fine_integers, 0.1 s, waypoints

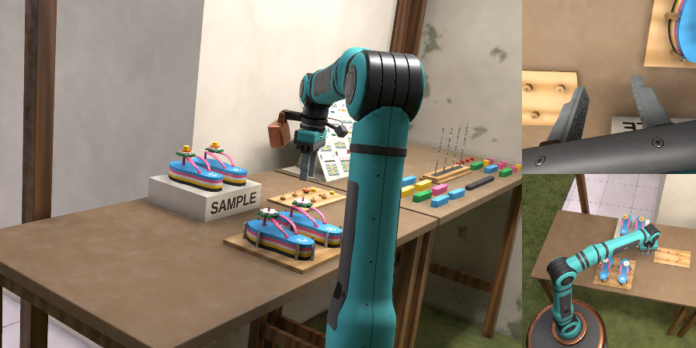R 628 -293 129, -1 0 -100, -57 82 1, 48. Camera -636 732 526, 80 -55 -25, -54 -83 11
62776,-29272,12909,9309,-29958,-95,4780

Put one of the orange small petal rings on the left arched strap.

69690,-35058,10670,12116,-29020,3,4779
